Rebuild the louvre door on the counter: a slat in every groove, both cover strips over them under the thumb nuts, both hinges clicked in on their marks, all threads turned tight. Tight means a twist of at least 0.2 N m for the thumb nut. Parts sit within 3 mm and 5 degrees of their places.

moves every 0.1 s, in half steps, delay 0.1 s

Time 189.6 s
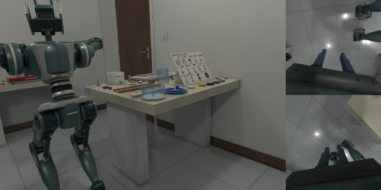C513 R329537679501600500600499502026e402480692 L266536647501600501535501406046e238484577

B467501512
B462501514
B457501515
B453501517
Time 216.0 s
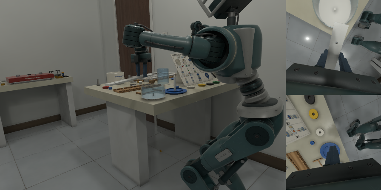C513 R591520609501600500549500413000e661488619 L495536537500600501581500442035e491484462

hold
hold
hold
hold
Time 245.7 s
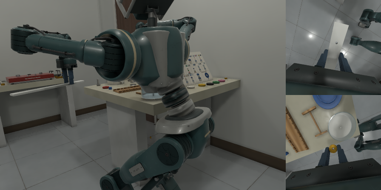C513 R496519580501600500549499413024e571465579 L401536508500600501581500442035e396484433

B520511488
B524512486
B527514483
B529515481
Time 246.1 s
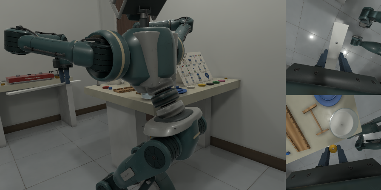C513 R492519582501600500546499411024e566465578 L393536514500600501579500439035e386484438

B532517480
B535518478
B538519476
B541521474
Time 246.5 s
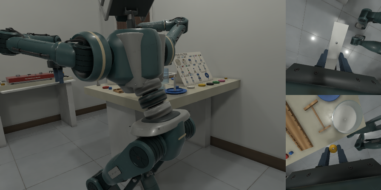C513 R483519586501600500540499408024e556465577 L380536524500600501575500434035e365484451

B544523472
B547524470
B550525469
B552526468
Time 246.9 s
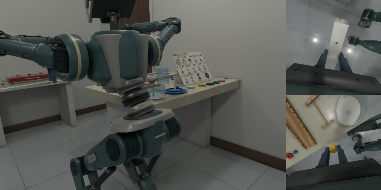C513 R473519591501600500533499406024e547465577 L366536537500600501570500429035e349484463

B554527466
B556528465
B558529464
B560530462
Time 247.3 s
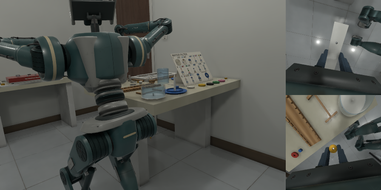C513 R461519599501600500524499403024e533465577 L349536555500600501563500422035e325484484

B562530461
B564531460
B565532459
B566533458
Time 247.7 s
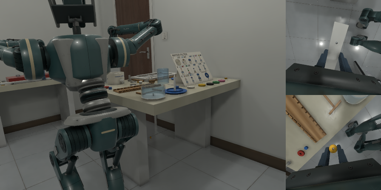C513 R448519610501600499513499401024e517465580 L332536579500600501554500416035e300484511

B568534458
B569534457
B569534457
B570534456
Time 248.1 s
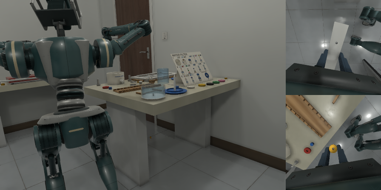C513 R435519623501600499501499400024e500465585 L316536606501600500543500410035e276484542

B570534456
B571535456
B571535456
B572535455
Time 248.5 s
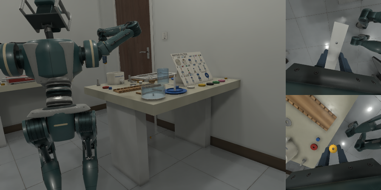C513 R424519638501600499488499401024e483465592 L304536637501600500531500405035e255484579

B572535455
B571535456
B570535456
B569534456
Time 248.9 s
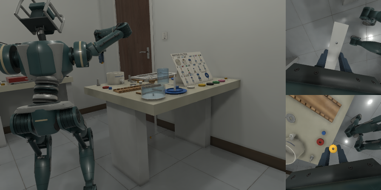C513 R414519655500600499475499403024e467465601 L295536669501600500518500402035e239484618

B569534457
B569533458
B567533458
B566532458
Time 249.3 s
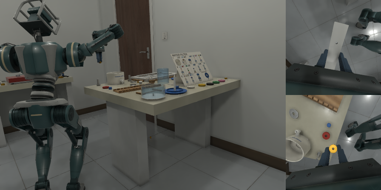C513 R407519672500600499463499407024e453465612 L291536701501600500506500400035e229484658

B564532459
B563531461
B561531462
B559530463
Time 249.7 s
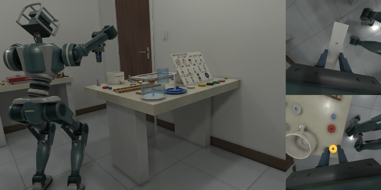C513 R403519689500600499452499412024e441465624 L291536732501600500494500400035e224484696

B557529464
B555527466
B553526467
B550525468
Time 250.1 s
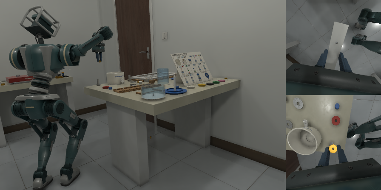C513 R400519704500600499443499418024e432465636 L294536759501600500483500401035e224484730

B548524470
B546523471
B543522473
B539521475
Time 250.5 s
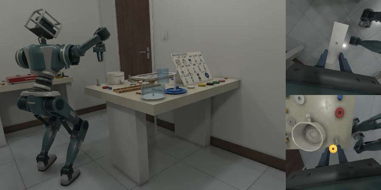C513 R400519717500600499436499423024e425465647 L298536781501600500474500403035e226484759

B536519477
B534517479
B531516480
B528515482
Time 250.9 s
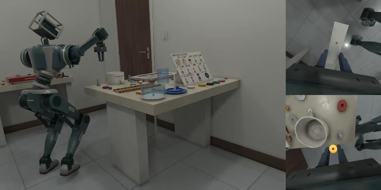C513 R400519727500600499431499428024e420465655 L303536798501600500468500405035e230484781

B525513484
B521511487
B518509489
B515508491
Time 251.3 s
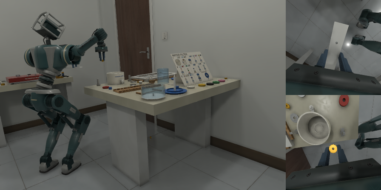C513 R401519734500600499427499431024e417465661 L307536810501600500463500407035e233484796

B512506492
B508505495
B505503497
hold
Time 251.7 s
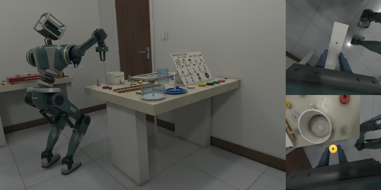C513 R401519738500600499426499433024e416465665 L310536816501600500461500408035e235484804

hold
hold
hold
hold
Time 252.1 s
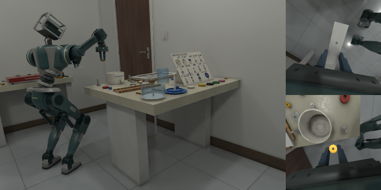C513 R401519738500600499426499433024e416465665 L310536816501600500461500408035e235484804

hold
B502502496
B505504491
B508506485
B511509479
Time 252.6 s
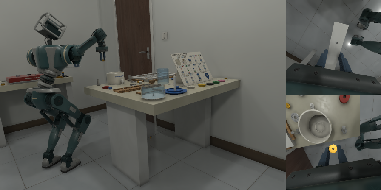C513 R401519738500600499425499434024e415465664 L311536817501600500459500409035e236484806

B515511473
B518514468
B521515463
B524518457
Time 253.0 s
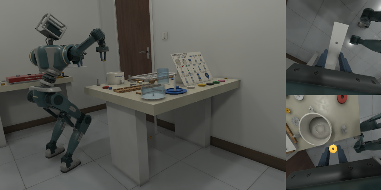C513 R403519736500600499419499442024e409465662 L321536824501600500451500413035e245484821

B527519451
B529522447
B532523443
B535525438
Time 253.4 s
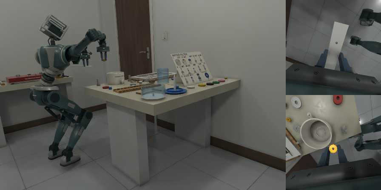C513 R404519734500600499412499453024e402465660 L334536832501600500440500420035e257484835

B537526433
B539528429
B541529426
B543530424
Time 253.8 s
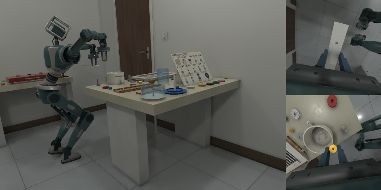C513 R406519730500600499404499471024e390465658 L357536840501600500425500433035e281484858

B545531421
B547532418
B548533415
B549533414
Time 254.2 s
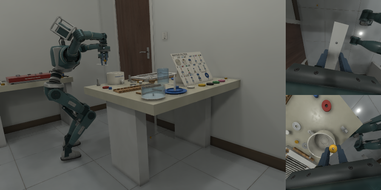C513 R408519726499600499400499494024e376465659 L385536844500600499412500453035e315484879

B549533413
B550534411
B551534410
B551534410
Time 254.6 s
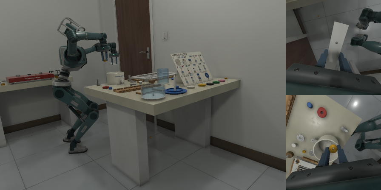C513 R408519720499600500402499520024e360465664 L416536840500600499403500477035e357484892

B551534411
B550534412
B549534413
B548533414
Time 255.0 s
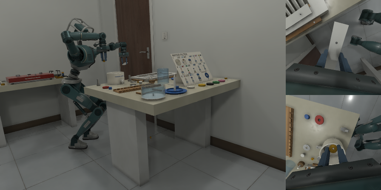C513 R408519715499600500410499544024e346465673 L446536829500600499400500502035e402484894

B548533415
B547532418
B546532420
B544530422
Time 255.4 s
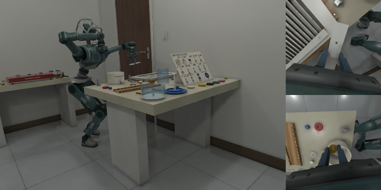C513 R405519710499600500424499565024e335465684 L470536811500600499404500527035e444484885

B542529425
B539528429
B537526433
B535525438
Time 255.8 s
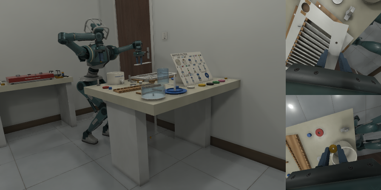C513 R402519707499600500439499580024e329465697 L488536791500600499412500547035e478484869

B533523442
B530522446
B527520451
B524518456
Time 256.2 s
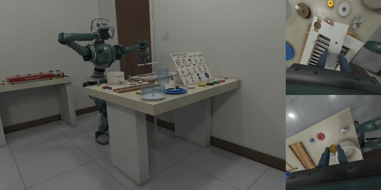C513 R400519704499600500454499589024e325465707 L498536773500600499421500561035e503484851

B521516461
B518513467
B515511473
B512509478
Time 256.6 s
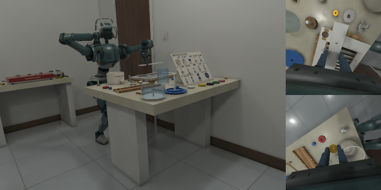C513 R398519703499600500463499593024e324465714 L503536761500600499428500569035e517484836

B509507483
B505505489
hold
hold
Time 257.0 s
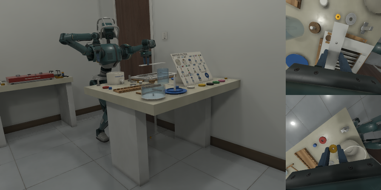C513 R397519703499600501468499595024e324465718 L504536756500600499431500572035e523484829

hold
hold
hold
B498502503
B492508514
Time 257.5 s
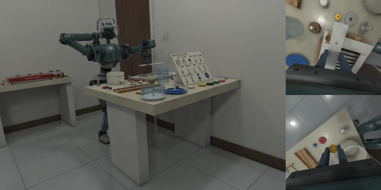C513 R397519703499600500468499595024e323465718 L504536756500600499431500572035e523484830

B485515527
B481518533
B484515527
hold
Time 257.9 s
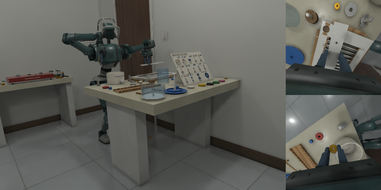C513 R404519710499600500462499592024e330465720 L508536770500600499426500567035e522484844

hold
hold
hold
hold
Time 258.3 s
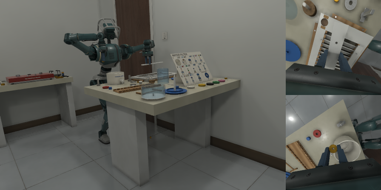C513 R406520712499600501460499591024e332465722 L509536775500600499425500566035e521484850

hold
L501502499
L511508494500502500500
L527516488500504500500
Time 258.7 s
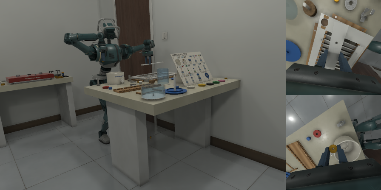C513 R406519712499600500460499591024e332465721 L509536775500600499425500566035e521484850

L551532478500508500500
L570546468500512500500
L581554463500514500500
L584558463500514497500
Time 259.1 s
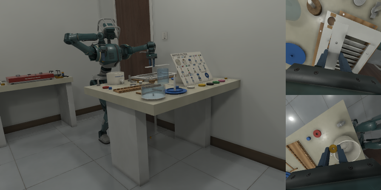C513 R406519713499600500460499591024e332465722 L521543769499600499430500571035e521488846

L568562470500512497500
L548562478499510499500e493526470
L527550488
L511536494
